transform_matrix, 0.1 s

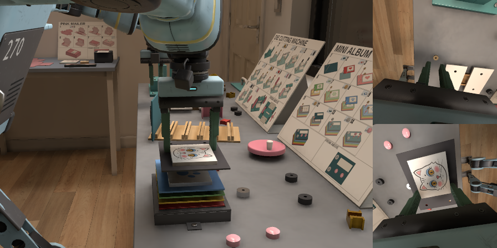R 437 -154 113, 0 -1 -100, -100 -3 0, 73. L 382 661 86, 0 0 -100, 100 -8 0, 22. Base. Camera 373 -842 348, 8 96 -27, 100 -8 0
right matrix: 0.026 -1.000 0.003 0.437 -1.000 -0.026 -0.005 -0.154 0.005 -0.003 -1.000 0.113; gripper: 0.073
left matrix: 0.078 0.997 0.004 0.382 0.997 -0.078 -0.001 0.661 -0.001 0.004 -1.000 0.086; gripper: 0.022
base: 0.000 0.000 0.000

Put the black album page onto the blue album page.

right matrix: 0.033 -0.999 0.003 0.432 -0.999 -0.033 0.001 -0.141 -0.001 -0.004 -1.000 0.109; gripper: 0.063
left matrix: 0.078 0.997 0.004 0.383 0.997 -0.078 -0.002 0.661 -0.002 0.004 -1.000 0.086
